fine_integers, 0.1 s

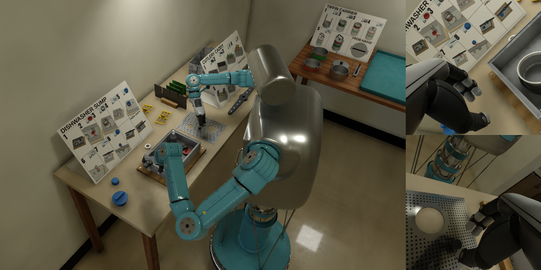R 411 -259 54, 0 0 -100, -53 85 0, 33, tips 15 23 124, 24 71 125, 7 71 125. L 484 163 133, 0 1 -100, -95 30 1, 30, tips 15 -24 124, 24 -69 125, 7 -69 125. Base. Camera 82 958 1241, 17 -68 -71, -96 -28 4
41106,-25940,5352,-8601,30182,10,3284,1526,2293,12420,2369,7069,12523,656,7085,12508,48403,16340,13306,-18541,25336,137,3009,1503,-2420,12437,2352,-6927,12526,667,-6931,12515,0,0,0

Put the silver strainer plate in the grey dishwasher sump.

41097,-25943,3091,-8596,30169,-7,2416,1518,2691,12419,2371,6575,12524,657,6588,12508,48398,16338,13309,-18540,25335,137,2987,1519,-2407,12439,2348,-6878,12524,665,-6939,12511,2,3,1
